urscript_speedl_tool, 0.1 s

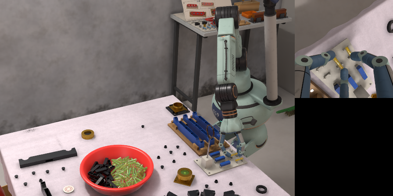R 374 1033 1429, 19 91 -38, -57 -22 -79, 38, tips 0 -29 146, 21 12 145, -24 15 146. Base. Camera 1068, 1 48 88, 100 -1 0

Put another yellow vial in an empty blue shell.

speedl(in_tool([-0.007, 0.002, -0.091, -0.09, -0.16, 0.31]), a=5)
rq_move(214)
set_thumb([0.000, 0.000, 0.000])
set_index([0.000, 0.000, 0.000])
set_middle([0.000, 0.000, 0.000])
set_base([0.000, 0.000, 0.00])
